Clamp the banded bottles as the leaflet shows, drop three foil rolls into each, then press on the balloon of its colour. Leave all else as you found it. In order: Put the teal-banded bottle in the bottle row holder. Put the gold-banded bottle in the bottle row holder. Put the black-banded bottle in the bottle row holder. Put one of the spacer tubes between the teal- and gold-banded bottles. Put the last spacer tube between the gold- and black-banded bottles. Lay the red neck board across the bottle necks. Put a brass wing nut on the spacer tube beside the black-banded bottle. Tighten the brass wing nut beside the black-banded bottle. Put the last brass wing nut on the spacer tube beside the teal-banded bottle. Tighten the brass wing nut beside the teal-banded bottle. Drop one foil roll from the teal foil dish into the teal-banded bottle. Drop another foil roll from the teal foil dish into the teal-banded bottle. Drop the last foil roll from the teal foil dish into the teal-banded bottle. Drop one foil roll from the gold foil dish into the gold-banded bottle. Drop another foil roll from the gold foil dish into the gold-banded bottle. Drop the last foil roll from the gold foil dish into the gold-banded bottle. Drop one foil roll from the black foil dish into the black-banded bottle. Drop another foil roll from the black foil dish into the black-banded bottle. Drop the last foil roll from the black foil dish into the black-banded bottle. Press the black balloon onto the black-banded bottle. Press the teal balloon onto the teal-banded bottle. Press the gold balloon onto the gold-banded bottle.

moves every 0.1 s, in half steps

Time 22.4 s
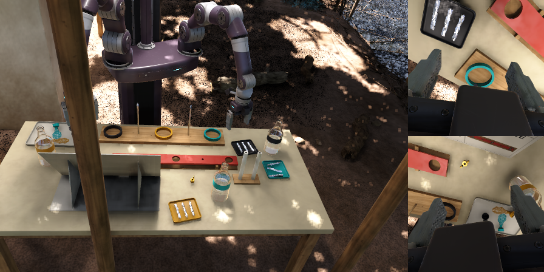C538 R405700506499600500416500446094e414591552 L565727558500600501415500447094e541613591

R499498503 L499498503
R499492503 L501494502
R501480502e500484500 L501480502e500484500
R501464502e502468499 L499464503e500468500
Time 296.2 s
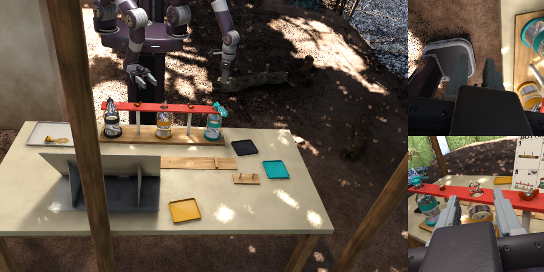C538 R458708600558499419419500442048e436642637 L549709627500600500474500403024e514601659

R455514473513510532500
R428518463519514542500
R406522461522516550500
R393522462521516553500
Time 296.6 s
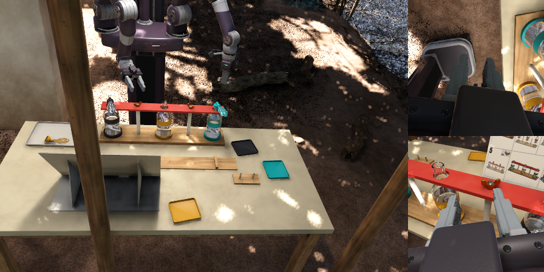C538 R442712592546527415417480449048e426631631 L550709627499600500474500403024e514600659

R389522467522514554500
R386522470525510555500
R385520476526506554500
R382520480528502553500
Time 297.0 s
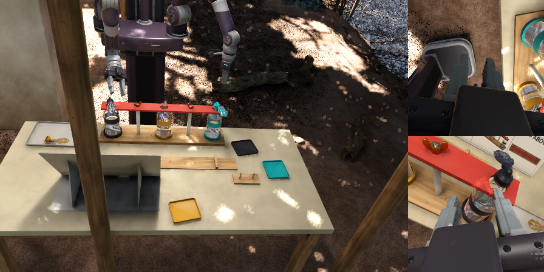C538 R418717586525555421427457447048e409618623 L550709627499600500474500403024e514600659

R382522482530498552500
R384524483531494551500
R387526484533490550500
R389530483536486544500
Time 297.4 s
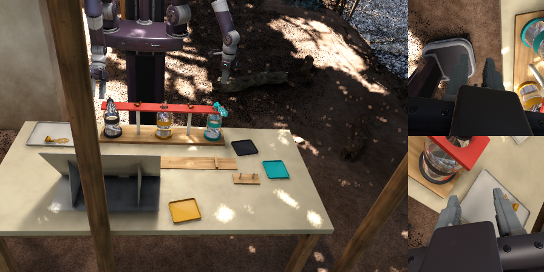C538 R394723582505577437449447432048e393610621 L550709627500600500474500403024e514600659

R391534479539482540500
R395536470540478534500
R407538466540476526500
R426536464534478515500
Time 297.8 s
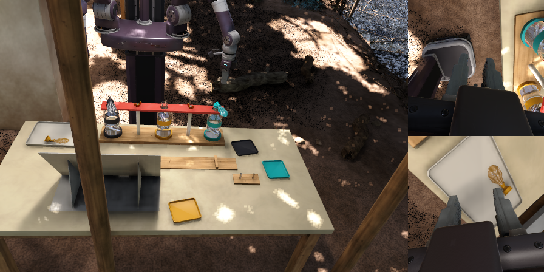C538 R373732575495592461473461412048e380610616 L549709627500600500474500403024e514600659

R448532465526482508500
R457528465522484506500
R454532460525480511500
R444540447531474517500
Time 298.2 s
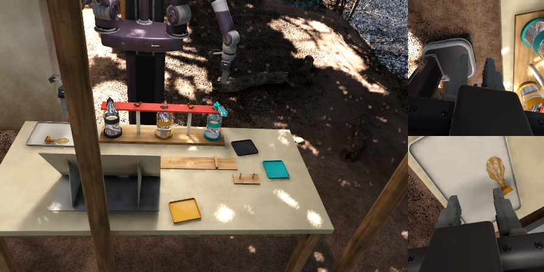C538 R364739567493597479489478403048e374618610 L549709627500600500474500403024e514600659

R441544437532472528500
R444542435527472540500
R452536435517474546500
R462532437510476545500
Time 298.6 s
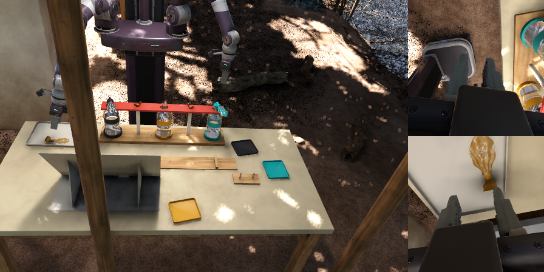C538 R352748553470595493512497401048e376637602 L549709627500600500474500403024e514600659

R475522452505484534500
R489510476
R498500492497498506500
R500498500497498502500
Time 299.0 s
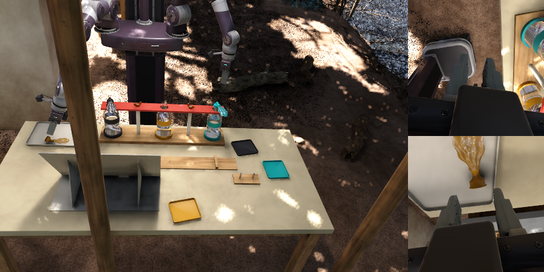C538 R349750548459591493517500402048e379648601 L549709627500600500474500403024e514600659

hold
hold
R494512497497502511503
R485524495495504524500e518546495 Le502502499
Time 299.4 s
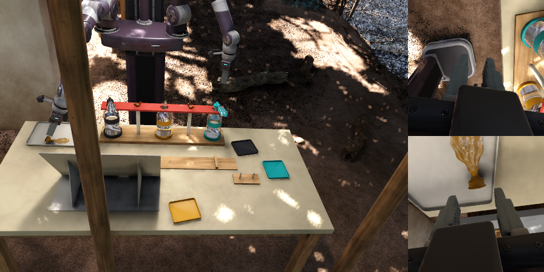C538 R349752548454589492517500401051e380649601 L549709627500600500474500403024e514600659

R479530496495502531495
R476532495495500531500
R476536495494500529500
R480540498494500526500
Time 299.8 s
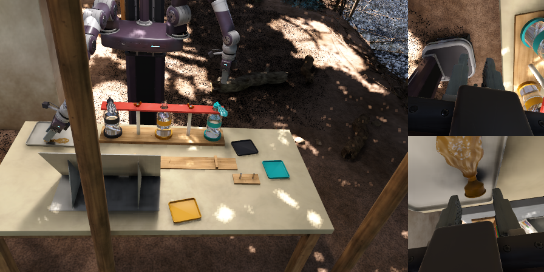C538 R344760547437577490516500401046e383663601 L549709627500600500474500403024e514600659

R488536500
R494528501
R498516504499500503500
hold
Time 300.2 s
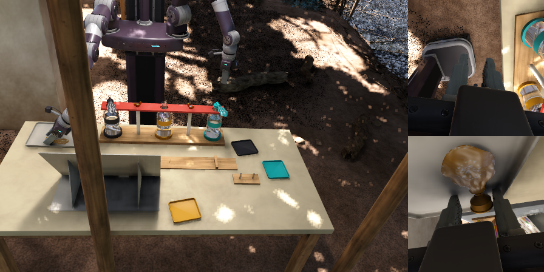C538 R343764547433573489516500401046e385674603 L550709627500600500474500403024e514600659

R499502498
hold
hold
R499498503
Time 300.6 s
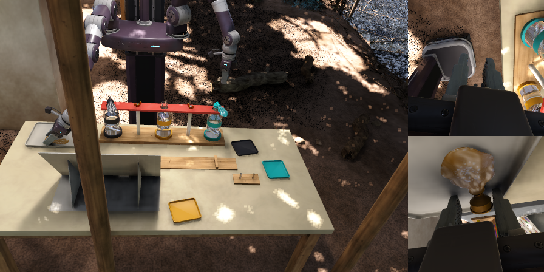C538 R343764547433573489516500401046e385675604 L549709627500600500474500403024e514600659

hold
R500498500
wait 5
R501498502
hold
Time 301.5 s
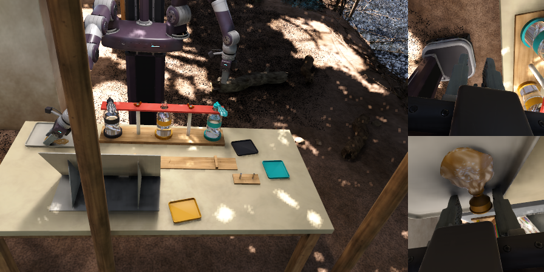C538 R343764546433573489516500401046e385675604 L549709627500600500474500403024e514600659

hold
hold
R499498503500500500460
R499498503500500500460
R499498503500500500468
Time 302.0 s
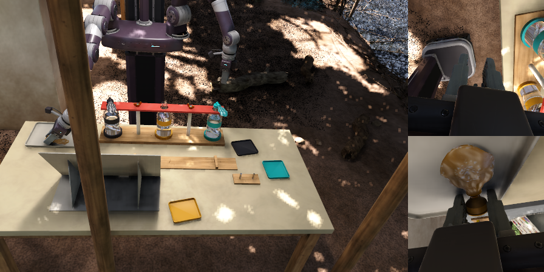C538 R343764546433573489516500401031e385675604 L549709627500600500474500403024e514600659

hold
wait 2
R501464502
R503432501500502496500
R510414506501510481500
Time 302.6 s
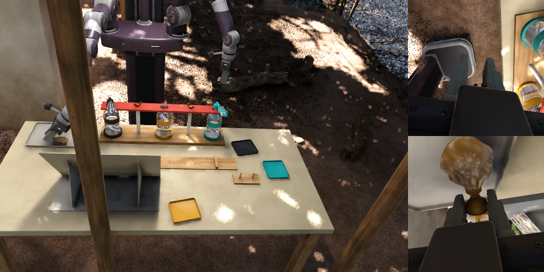C538 R343758546434574489516499401031e385666601 L549709627500600500474500403024e514600659

R519410512504518468500
R532412516505522456500
R545422518501526449500
R556422517494526446500
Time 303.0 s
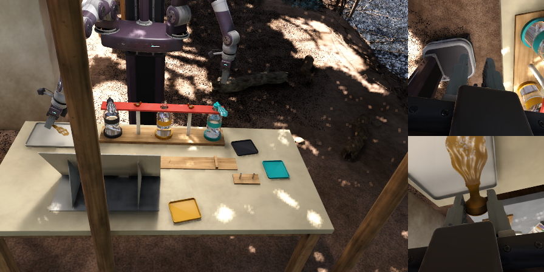C538 R350740549456590497501497400031e381641600 L549709627500600500474500403024e514600659

R565420518489524444500
R573418518482522448500
R577416518477522456500
R580418519474520467500
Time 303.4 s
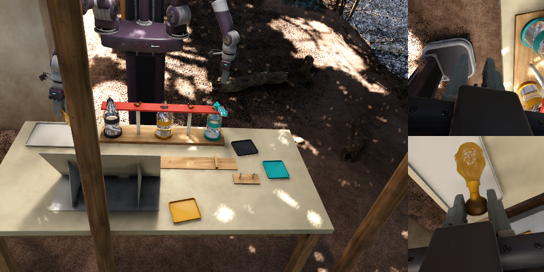C538 R365724552489599489482487402031e379617607 L549709627500600500474500403024e514600659

R580420519473516476500
R583424520470516485500
R585428520472516488500
R591434522471516486500
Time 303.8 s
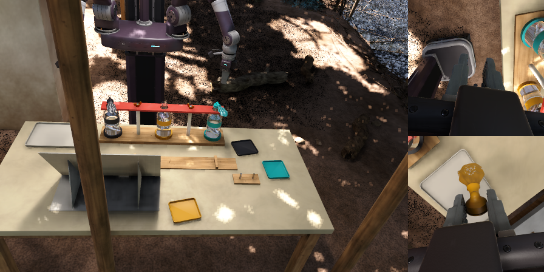C538 R382708555498595468468469410031e386600618 L549709627500600500474500403024e514600659

R593438521472516484500
R593444521475516480500e539464556 Le500498500
R592452519475516477500
R589462518480512477500
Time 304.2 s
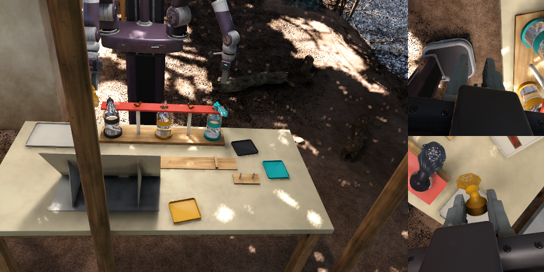C538 R401697559505586450453458422031e394591630 L549709627500600500474500403024e514600659

R586468518482510476500
R583476520483508475500
R572482517487504477500
R555492512491502480500
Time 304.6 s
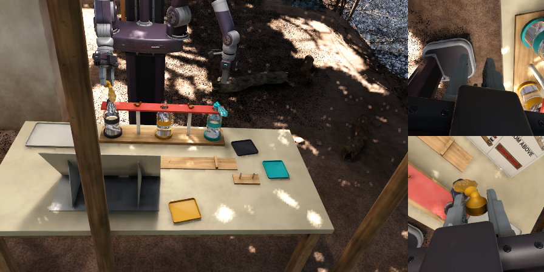C538 R418692563515578439442457431031e399591638 L550709627500600500474500403024e514600659

R545496511493502483500
R541496511492504486500
R541494511492502486500
R551496512492502482500
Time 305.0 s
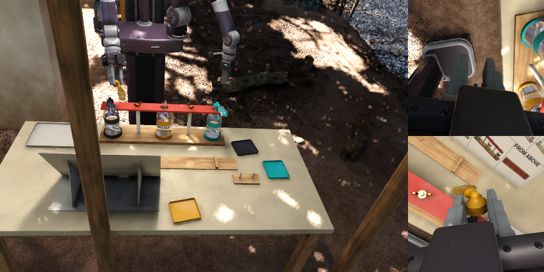C538 R427691564522573435436460434031e402592640 L550709627500600500474500403024e514600659

R577502518489504472500
R598512522485504465500
R606522525484504461500
R605530523485502458500
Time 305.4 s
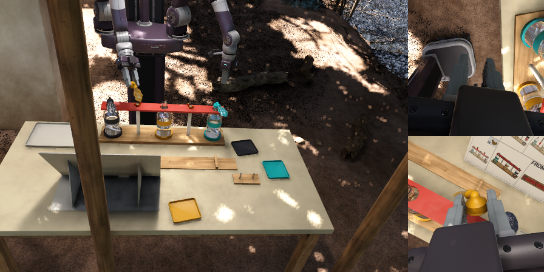C538 R446694568534560427425470440031e411598639 L550709627500600500474500403024e514600659

R602536522487500457500
R598544522487498457500
R594550523486498460500
R585552520487498461500
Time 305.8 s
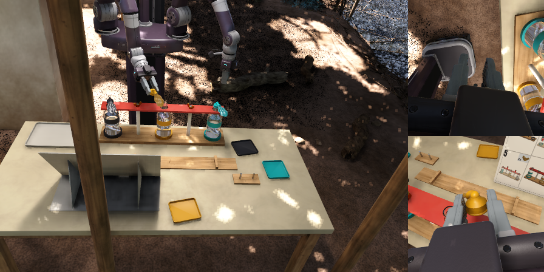C538 R468703572549540423419489443031e425614635 L550709627500600500474500403024e514600659

R572548517488498468500
R550540515491498475500
R524520509495498487500
hold
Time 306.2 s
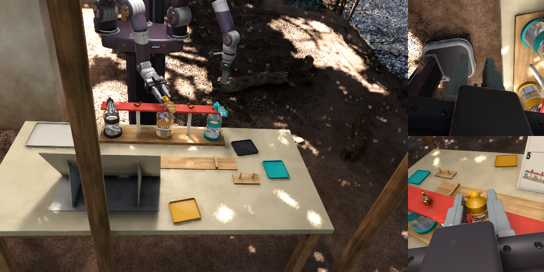C538 R480711575556526421418500442031e433630634 L550709627500600500474500403024e514600659

hold
hold
hold
hold
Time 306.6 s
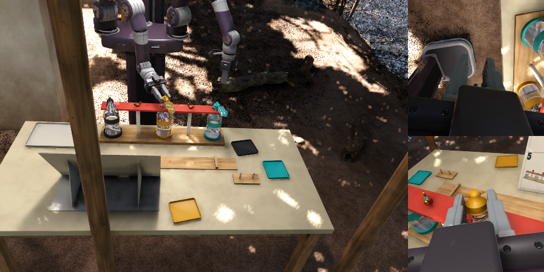C538 R480711575556526421419500442031e433630634 L550709627500600500474500403024e514600659

hold
hold
hold
R495498503
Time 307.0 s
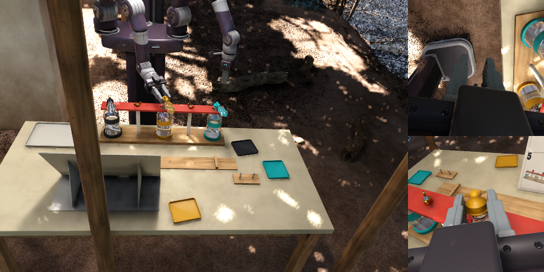C538 R480711575556526421419500442031e433630634 L550709627500600500474500403024e514600659

hold
hold
hold
R497500499499500498500
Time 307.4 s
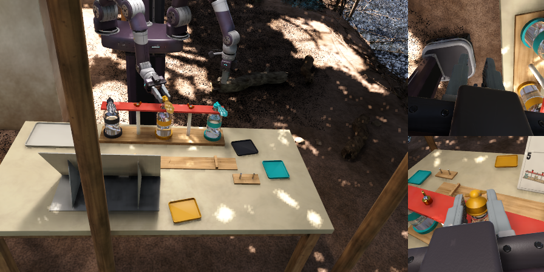C538 R479711575556526421419500442031e433630634 L550709627500600500474500403024e514600659

R497504499498500497500
R499506498494500494500
R499506498494500494500
R497508499495500496500
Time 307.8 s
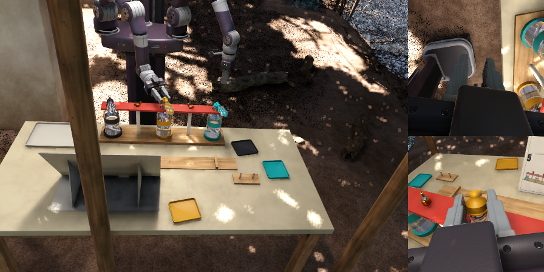C538 R479712574557522421419501442031e433633633 L550709627500600500474500403024e514600659

R495508503
R494508506496500498500
R493506508493500495500
R493504508489500493500
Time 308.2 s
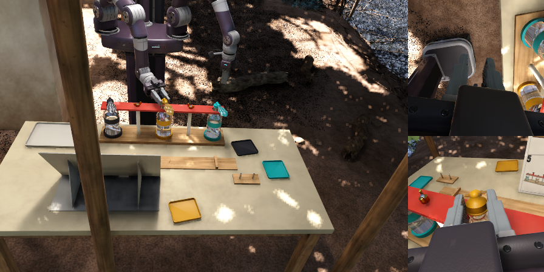C538 R479714574557517420419501442031e434637633 L550709627500600500474500403024e514600659

R495502507485500490500
R496502505484500488500
R496504505484500488500
R498504504484500488500
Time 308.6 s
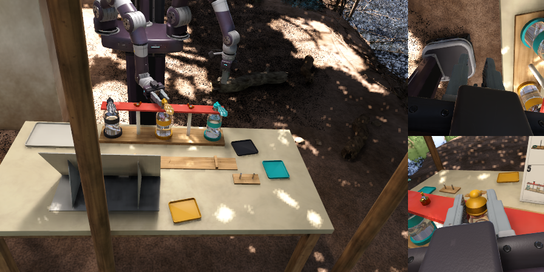C538 R478715575558504419419501442031e434646633 L550709627500600500474500403024e514600659

R499506503489500493500
R498508501493500495500
R498508501495500496500
R497508502
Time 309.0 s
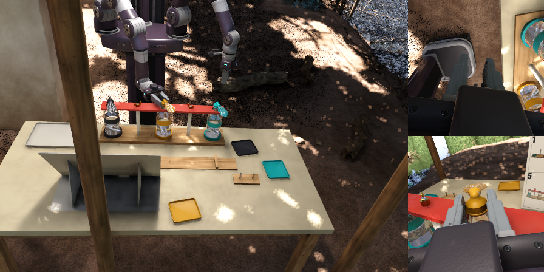C538 R479716575558495419419500442031e434652632 L550709627500600500474500403024e514600659

hold
hold
hold
hold
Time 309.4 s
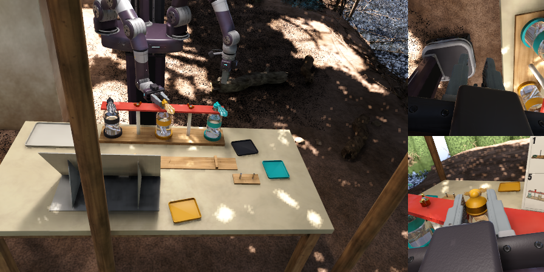C538 R479716575558494419419500442031e434652632 L550709627500600500474500403024e514600659

R497498502502500499500
R497490502500500500500
R498488501
hold
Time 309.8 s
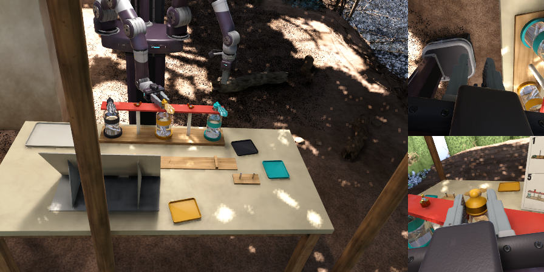C538 R479715575558495419419500442031e434651632 L550709627500600500474500403024e514600659

hold
hold
hold
R498498501
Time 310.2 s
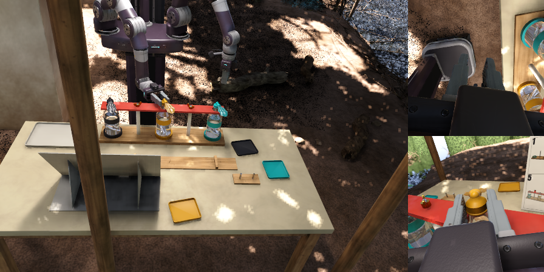C538 R479715575558495419419500442031e434651633 L550709627500600500474500403024e514600659

hold
hold
hold
R498496504500500500517
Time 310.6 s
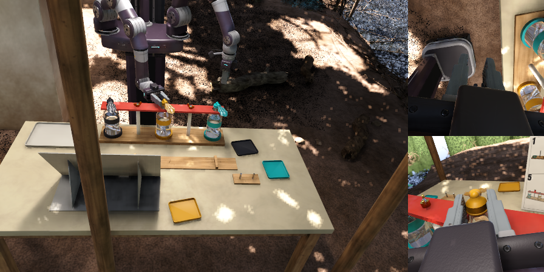C538 R479715575558495419419500442031e434651632 L550709627500600500474500403024e514600659

hold
hold
hold
hold
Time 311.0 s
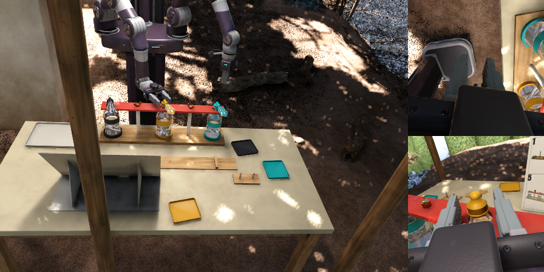C538 R479715575558495419419500442048e434651633 L550709627500600500474500403024e514600659

hold
R480498525
R463496551
R453488566
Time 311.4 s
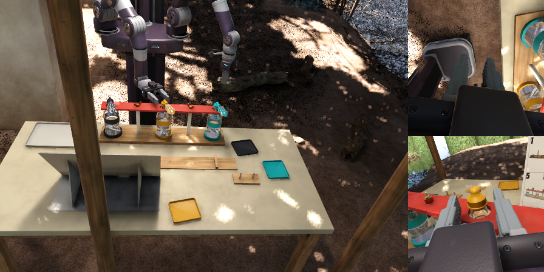C538 R475715580558495419419500442048e434649634 L550709627500600500474500403024e514600659

R449478568499500498500
R453456563
R461436552
R467428544
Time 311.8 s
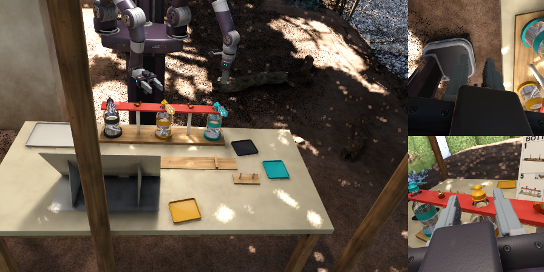C538 R466706593558496419419501441048e433640639 L550709627500600500474500403024e514600659

R472434536
R482458522
hold
R498496501
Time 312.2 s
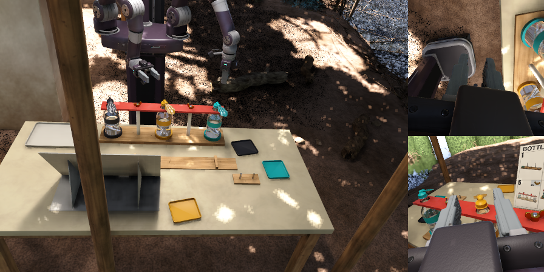C538 R462698598558495419419501442048e431632643 L550709627500600500474500403024e514600659

hold
hold
hold
hold
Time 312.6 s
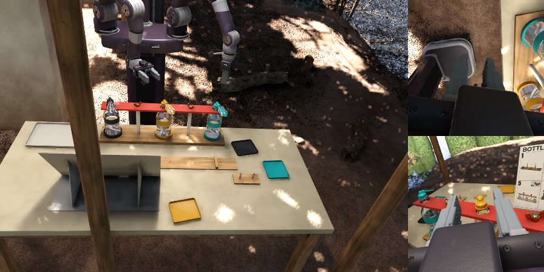C538 R462698598558495419419501442048e431632643 L550709627500600500474500403024e514600659

hold
hold
hold
hold
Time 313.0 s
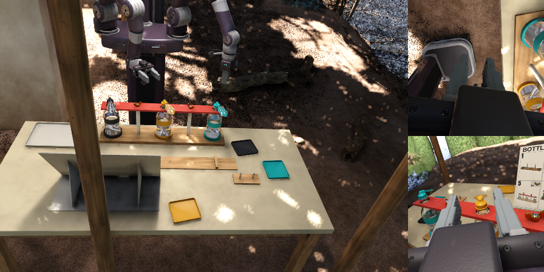C538 R462698598558495419419501442048e431632643 L550709627500600500474500403024e514600659

hold
hold
hold
hold
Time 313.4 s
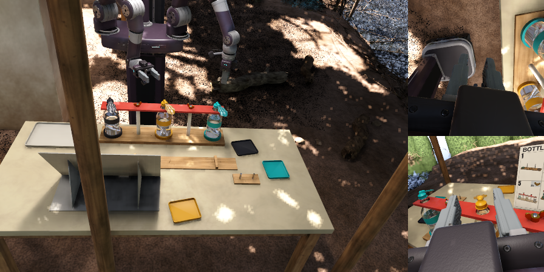C538 R462698598558495419419501442048e431632643 L550709627500600500474500403024e514600659

hold
hold
hold
hold
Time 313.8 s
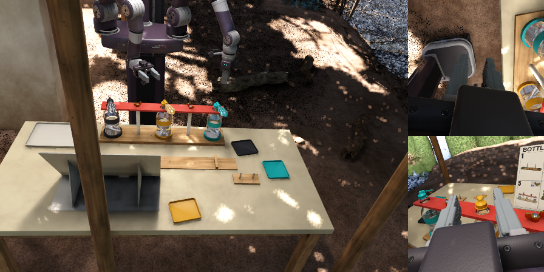C538 R462698598558495419419501442048e431632643 L550709627500600500474500403024e514600659

done
